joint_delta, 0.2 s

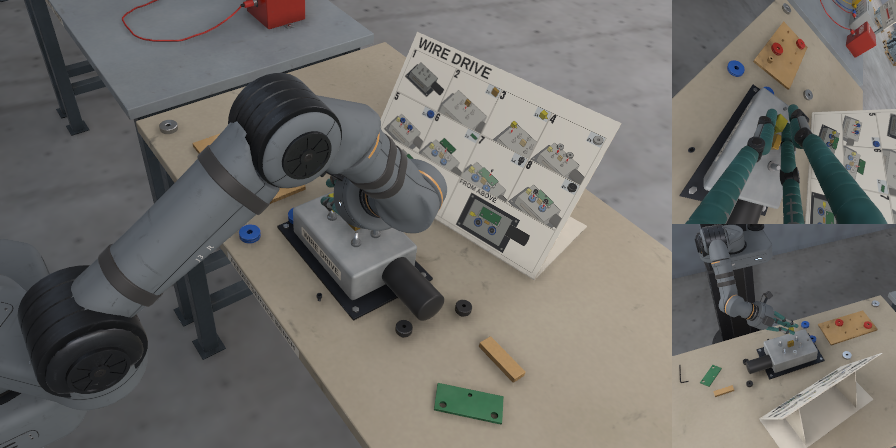R joints 47 -45 48 94 50 66 -59, 611 100 145, 12 77 -63, 13 62 78, 21. Torso joints 801. Base. Camera 161 -584 877, 39 60 -70, 84 -54 2

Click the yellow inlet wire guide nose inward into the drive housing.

R442530558399463556497490 B500500500
